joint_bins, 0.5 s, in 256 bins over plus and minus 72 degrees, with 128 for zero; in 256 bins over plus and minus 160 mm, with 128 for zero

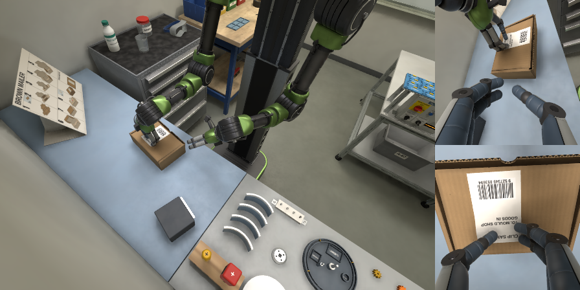R joints -6 13 88 -40 -105 -89, 539 -239 939, 0 1 -100, 8 100 1, 29, tips 0 -25 145, 12 19 145, -12 25 146. L joints -17 0 109 34 -110 2, 470 -33 1011, 41 -66 -63, -83 2 -56, 14, tips 0 16 145, 12 -15 146, -12 -15 147. Torso joints 750. Base. Camera 828 301 1711, -49 -29 -82, -59 80 7

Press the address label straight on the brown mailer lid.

129 136 120 128 129 128 53 128 120 131 128 134 130 128 134 130 128 128 128 128 128 128 28 128 128 128 128 128 128 128 128 128 128 128 128 128
